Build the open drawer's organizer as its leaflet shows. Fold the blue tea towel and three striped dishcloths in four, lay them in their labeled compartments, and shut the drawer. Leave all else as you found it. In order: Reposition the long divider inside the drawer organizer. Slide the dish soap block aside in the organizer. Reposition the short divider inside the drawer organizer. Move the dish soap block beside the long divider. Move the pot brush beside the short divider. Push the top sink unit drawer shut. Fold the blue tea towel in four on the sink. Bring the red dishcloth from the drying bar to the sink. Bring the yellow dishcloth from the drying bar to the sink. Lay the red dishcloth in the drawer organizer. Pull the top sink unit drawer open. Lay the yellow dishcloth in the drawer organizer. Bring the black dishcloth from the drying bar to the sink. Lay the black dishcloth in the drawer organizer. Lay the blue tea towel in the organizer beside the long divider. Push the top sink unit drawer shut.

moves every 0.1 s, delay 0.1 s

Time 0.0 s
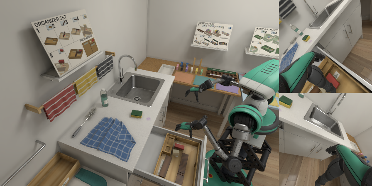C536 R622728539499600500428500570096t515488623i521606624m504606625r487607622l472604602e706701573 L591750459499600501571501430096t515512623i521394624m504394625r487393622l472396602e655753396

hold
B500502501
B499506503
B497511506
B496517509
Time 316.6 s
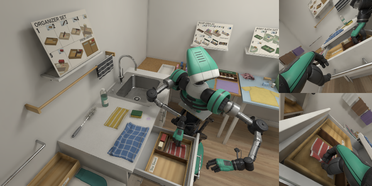C536 R584783455499600495462495408007t516537624i523559625m506559624r490541561l478540556e529716534 L619757391450586507586551488025t515473624i524433625m506433625r490460566l479461560e714720446

Rt499494501m500504501r500500502l500500502
Rt500498500r500500502
R500499501r500500502
R501496502r500500502l501500501
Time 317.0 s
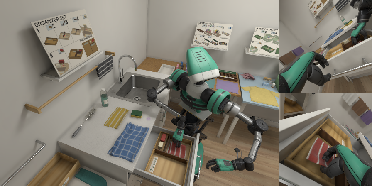C536 R584783455499600495462495408021t515529625i523565625m506565625r490540563l478540558e529716534 L619757391450586507586551488025t515473624i524433625m506433625r490460566l479461560e714720446

R501493504r500500502
R501491505
R502489505t500499500m500501500e498492500
R502484504
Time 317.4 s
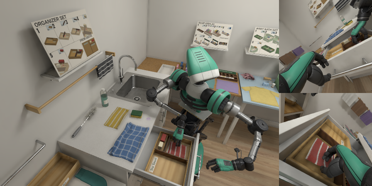C536 R585780457499600495462495408021t515529624i523565625m506565625r490540565l479540559e528716534 L619757391450586507586551488025t515473624i524433625m506433625r490460566l479461560e714720446

R501479502t500498500i500503501m500502500
R500473499t500498500m500502500
R499470496
R499479497
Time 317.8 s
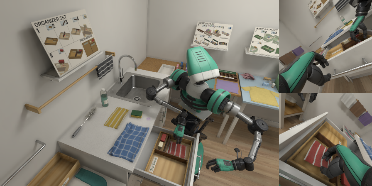C536 R585772457498600495462495408025t515527624i523567626m506567625r490540566l479540559e527711534 L619757391450586507586551488025t515473624i524433625m506433625r490460566l479461560e714720446

hold
R500499500
hold
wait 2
R501500500
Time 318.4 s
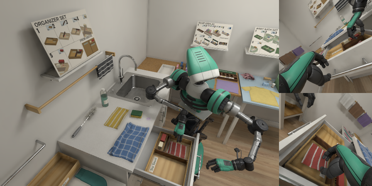C536 R585767456498600495462495408026t515526624i523567626m506567625r490540566l479540559e527709534 L619757391450586507586551488025t515473624i524433625m506433625r490460566l479461560e714720446

hold
hold
hold
R498495501t500499500i500501500m500502500e499494500
R495488501t500498500i500502500
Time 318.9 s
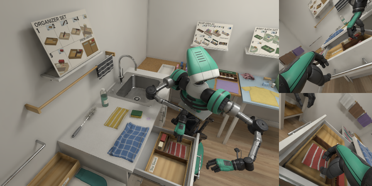C536 R585767456498600495462495408026t515526624i523567626m506567625r490540566l479540559e527709534 L619757391450586507586551488025t515473624i524433625m506433625r490460566l479461560e714720446

R491479501t500497500m500502500
R488470501
R485462502501500500500t500497500i500502500m500502500
R482457503e491476513
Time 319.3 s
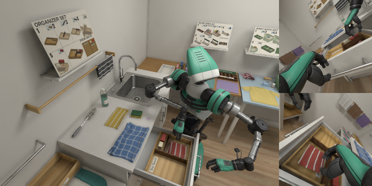C536 R582759457498600495462495408031t515524624i523569626m506570625r490540566l479540559e525705536 L619757391450586507585551488025t515473624i524433625m506433625r490460566l479461560e714720446

R479458505t500498500i500503500m500503500e490476517
R475462506e489480522
R469468509501500499500t500498500i500502500m500502500
R465472512
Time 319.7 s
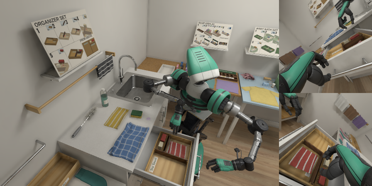C536 R573742459498600495462495408036t515522624i523572626m506572625r490540566l479540559e521696544 L619757391450586507585551488025t515473624i524433625m506433625r490460566l479461560e714720446

R461477515502500499500t500498500i500502500m500502500
R459480516
R457482516502500499500t501498500i500502500m500502500
R457482516t501498500
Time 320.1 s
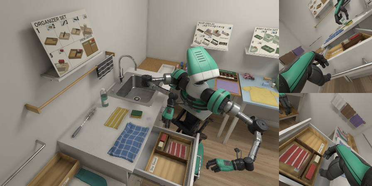C536 R557732465499600497462497408040t514520624i523574626m506574626r490540566l479540559e516693559 L619757391450586507585551488025t515473624i524433625m506433625r490460566l479461560e714720446

R457482516501500499500t500498500i500501500m500501500e497494536
R458483516501500499500
R457485517t500499500
R456489517501500499500
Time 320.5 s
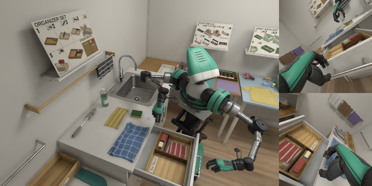C536 R536724473500600499462499408043t515518624i523576626m506576626r490540566l479540559e516691577 L619756391450586507585551488025t515473624i524433625m506433625r490460566l479461560e714720446

R455493517
R455497517
R455499517
R454499517e504499521
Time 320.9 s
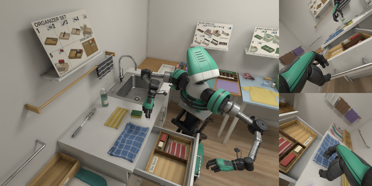C536 R520722480500600500462500408044t515517624i523576626m506576626r490540566l479540559e517692585 L619756391450586507585551488025t515473624i524433625m506433625r490460566l479461560e714720446

R454499517e504499518
R454499517
R454500517500500500500
R454500517
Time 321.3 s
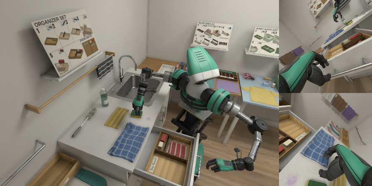C536 R501722488500600500462500408044t515517624i523576626m506576626r490540566l479540559e518693592 L619756391450586507585551488025t515473624i524433625m506433625r490460566l479461560e714720446

R454500518 L500500500
R455499517
R455499517499500500500
R455500517
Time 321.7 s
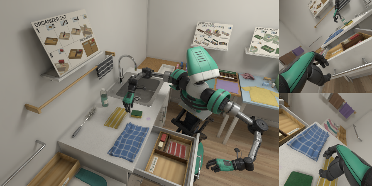C536 R481722496500600501461501408044t515517624i523576626m506576626r490540566l479540559e519694594 L619757391450586507586550488025t515473624i524433625m506433625r490460566l479461560e714720446

R459499515
R466499513e498496493
R476499509
R484499506
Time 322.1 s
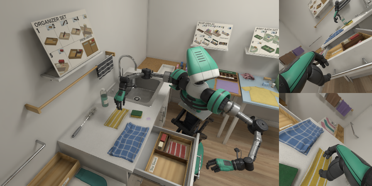C536 R464722503501600500462501408044t515517624i523576626m506576626r490540566l479540559e518694592 L619757391450586507586550488025t515473624i524433625m506433625r490460566l479461560e714720446

R493500503
hold
hold
R499503500
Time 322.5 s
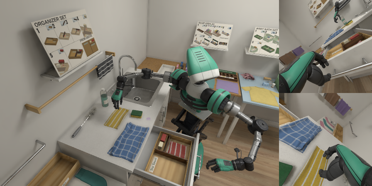C536 R460722504500600500461500408044t515517624i523576626m506576626r490540566l479540559e518694590 L619757391450586507586550488025t515473624i524433625m506433625r490460566l479461560e714720446

R497507500
R495513499
R493519499
R491524499
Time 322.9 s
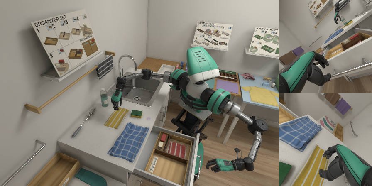C536 R459726504500600501461501408044t515517624i523576626m506576626r490540566l479540559e518694590 L619757391450586507586551488025t515473624i524433625m506433625r490460566l479461560e714720446

R491527499
R492526498499500501500
R493525499
R495522500
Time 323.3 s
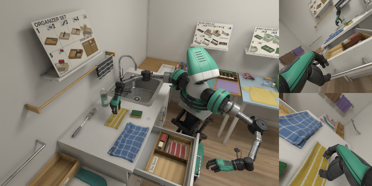C536 R455737504500600500462500408044t515517624i523576626m506576626r490540566l479540559e517698589 L619757391450586507586550488025t515473624i524433625m506433625r490460566l479461560e714720446

R497519500
R499517500
R500516500
R500515500
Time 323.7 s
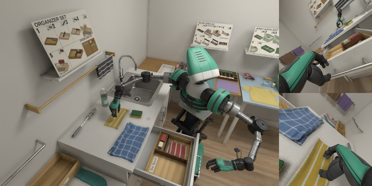C536 R454745504500600500462500408044t515517624i523576626m506576626r490540566l479540559e517701588 L619757391450586507586550488025t515473624i524433625m506433625r490460566l479461560e714720446

R500512500
R500509500
R500505500
R500502500
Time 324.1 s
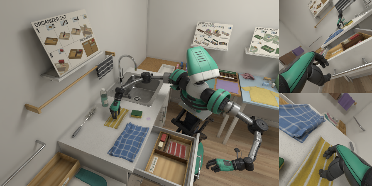C536 R454750504500600500462500408044t515517624i523576626m506576626r490540566l479540559e518703588 L619757391450586507586550488025t515473624i524433625m506433625r490460566l479461560e714720446

Re500496501
hold
hold
hold
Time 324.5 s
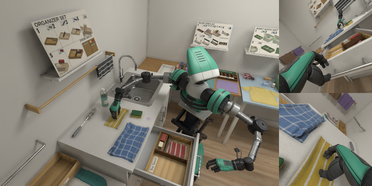C536 R454750504499600500462500408044t515517624i523576626m506576626r490540566l479540559e518702588 L619757391450586507586551488025t515473624i524433625m506433625r490460566l479461560e714720446

R500501500
R500502500
R500503500
R500504500
R500504500
